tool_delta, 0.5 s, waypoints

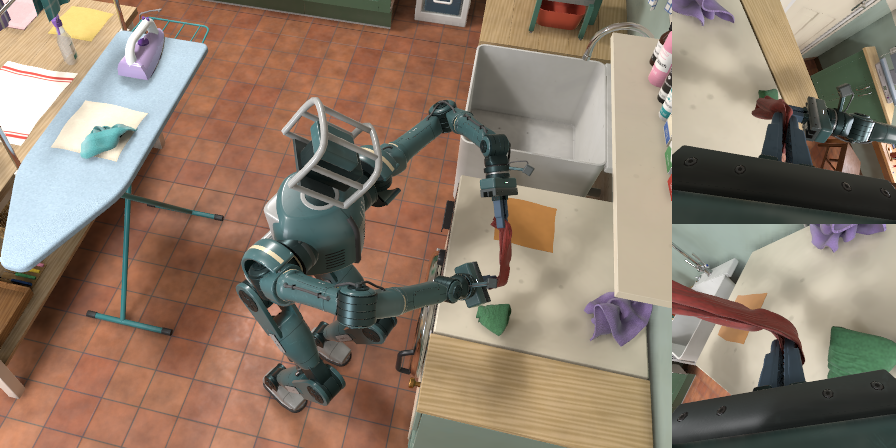R 432 1502 975, 72 52 46, 29 38 -88, 4. L 450 1379 1077, 9 59 -80, -72 -52 -47, 6. Base. Camera 2458, 0 79 61, 100 0 0

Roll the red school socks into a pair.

R500500500501500544497 L489513507500500500501 B500500500
